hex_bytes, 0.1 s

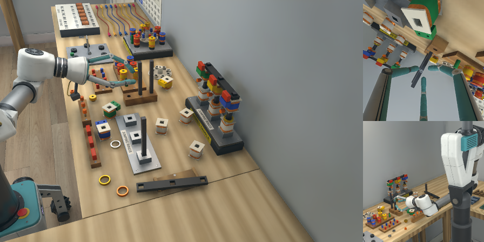R -129 530 823, 89 31 34, -36 0 93, 30, tips 0 -21 200, 18 11 200, -18 11 199. Base. Camera 630, 5 65 76, 100 -8 0

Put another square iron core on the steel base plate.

7E77F0859800800800D3F800800800800800800800800800800800800
